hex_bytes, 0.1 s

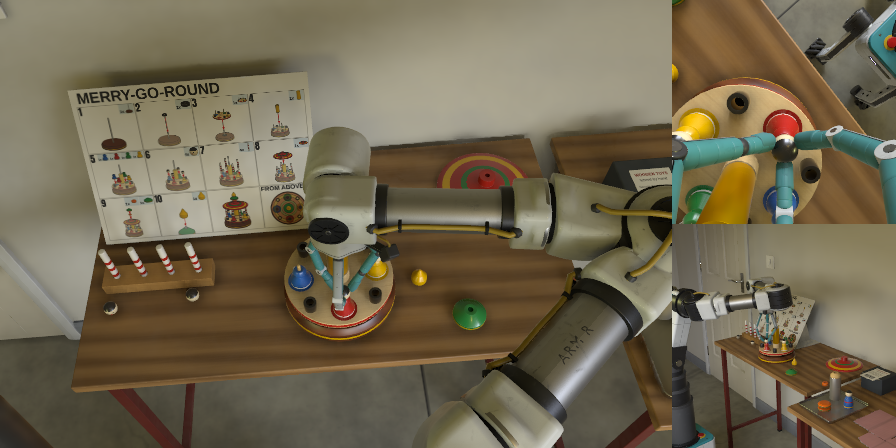R -26 860 483, -1 100 -3, -91 -3 -41, 17, tips 0 -14 198, 14 8 198, -12 7 198. Base. Camera 979, -4 81 58, 100 4 0

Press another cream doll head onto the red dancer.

8047FC819800800800DC8800800800800800800800800800800800800
